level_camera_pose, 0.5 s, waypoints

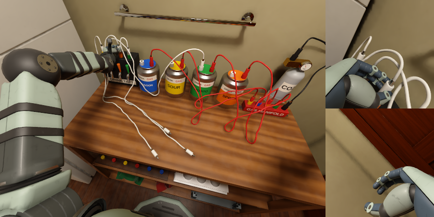R 643 284 226, 36 -15 92, 92 -9 -38, 26, tips 12 20 104, 20 59 105, 5 58 105, -8 34 55. L -237 345 702, 51 18 84, 86 -8 -51, 10, tips 12 -26 104, 22 -47 106, 6 -49 105, -8 -36 47. Base. Head 13 50. Camera 583, 0 77 64, 100 0 0
R661571307536485592592491462026t500500500i500500500m500500500r500500500 L441586426551518584586492449010t500500500i500500500m500500500r500500500 B500500500 E500500

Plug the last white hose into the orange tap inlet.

L441588426552519584586490449000t503474489i495515494m499512495 E499500
